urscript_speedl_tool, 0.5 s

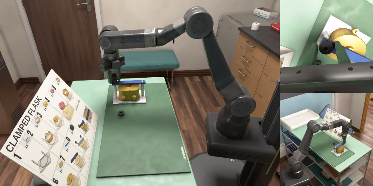R -138 528 896, 0 100 0, 82 0 58, 38. Base. Camera 652, -1 56 83, 100 2 0

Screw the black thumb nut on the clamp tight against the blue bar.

speedl(in_tool([-0.001, 0.001, 0.002, 0.00, 0.01, -0.18]), a=5)
rq_move(255)
set_base([0.000, 0.000, 0.000])
